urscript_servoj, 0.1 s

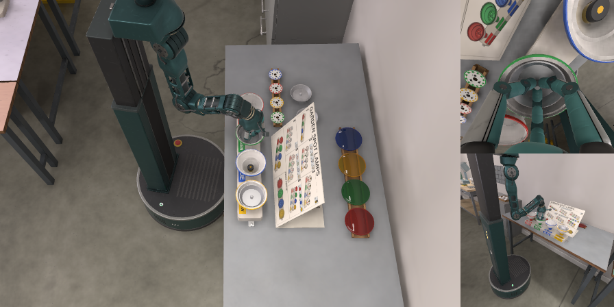R joints 20 -2 130 22 -95 151, 379 -67 113, -2 -1 -100, -95 -30 2, 6, tips 0 -11 151, 10 6 152, -11 6 152. Torso joints 719. Base. Camera 510 -1019 1741, -11 46 -88, 98 18 -3
servoj([0.3512, -0.0355, 2.2707, 0.3908, -1.6563, 2.6398])
rq_move(244)
set_thumb([0.000, -0.011, 0.151])
set_index([0.010, 0.006, 0.152])
set_middle([-0.011, 0.006, 0.152])
set_torso([0.719])
set_base([0.000, 0.000, 0.0000])

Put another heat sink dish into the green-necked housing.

servoj([0.3498, -0.0436, 2.2625, 0.3896, -1.6394, 2.6339])
rq_move(255)
set_thumb([0.000, 0.000, 0.145])
set_index([-0.006, -0.002, 0.143])
set_middle([0.005, -0.002, 0.143])
set_base([0.000, 0.000, 0.0004])
